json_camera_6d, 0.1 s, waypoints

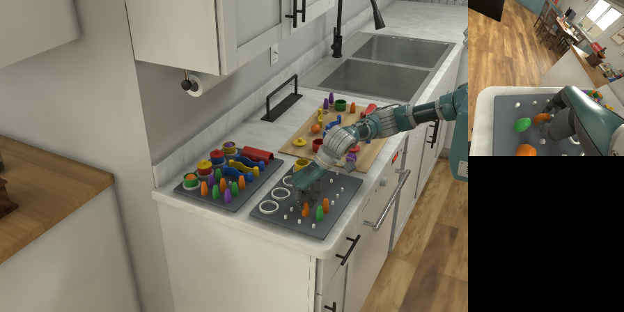R 217 150 1476, 4 86 52, -95 19 -25, 6, tips 15 32 124, 16 61 125, 7 45 63, -10 43 56, -22 42 51. Base. Camera 955, -5 -85 -52
{"arm": {"position": [0.217, 0.150, 1.476], "rotation": [0.308, 0.481, -0.821, -0.951, 0.190, -0.245], "gripper": 0.006, "thumb": [0.015, 0.032, 0.124], "index": [0.016, 0.061, 0.125], "middle": [0.007, 0.045, 0.063], "ring": [-0.010, 0.043, 0.056], "little": [-0.022, 0.042, 0.051]}, "base": [0.000, 0.000, 0.000]}

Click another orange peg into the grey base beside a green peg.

{"arm": {"position": [0.217, 0.151, 1.478], "rotation": [0.306, 0.485, -0.819, -0.951, 0.193, -0.241], "gripper": 0.000, "thumb": [0.015, 0.035, 0.123], "index": [0.016, 0.057, 0.124], "middle": [0.007, 0.045, 0.062], "ring": [-0.010, 0.043, 0.056], "little": [-0.022, 0.042, 0.051]}, "base": [0.000, 0.000, 0.000]}
